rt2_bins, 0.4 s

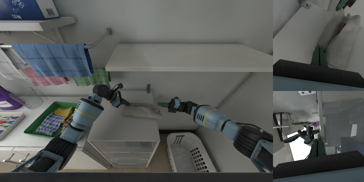R 560 -161 890, 16 99 0, 12 -2 -99, 2. L 563 67 897, 19 -63 -76, -97 -25 -3, 1. Base. Head 0 43. Camera 151 0 1398, 73 0 -68, 0 -100 0

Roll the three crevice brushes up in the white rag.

0 126 128 134 121 88 129 248 127 128 133 128 118 128 253 128 128 128 128 128
